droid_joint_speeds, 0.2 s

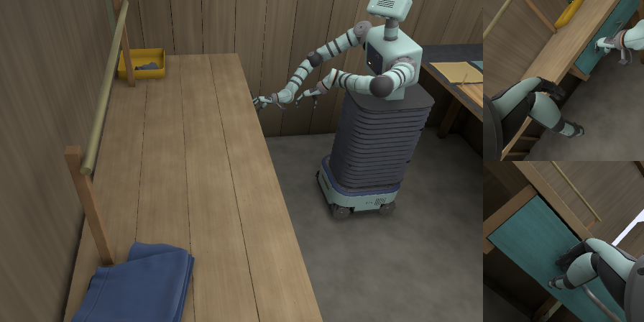R joints 64 25 -75 55 -25 -53 134, 721 -112 704, 69 2 -73, 73 1 69, 25, tips 12 14 106, 19 52 108, 2 50 107. L joints 99 70 -93 127 65 -70 104, 510 148 877, 6 -1 -100, -98 20 -6, 66, tips 13 0 105, 17 -79 106, 3 -79 105. Torso joints 169. Base. Camera 1108 1678 1893, -14 -74 -66, -99 15 4

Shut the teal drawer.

[-0.11, 0.28, -0.05, 0.69, 0.36, -0.40, -0.18, 0.00, 0.004, -0.045, -0.007, -0.006, 0.070, -0.025, 0.007, 0.057, -0.013, 0.00, 0.00, 0.00, -0.01, 0.00, 0.01, -0.01, 0.18, 0.000, 0.000, 0.000, 0.000, 0.000, 0.000, 0.000, 0.000, 0.000, 0.000, 0.000, 0.000, 0.00]
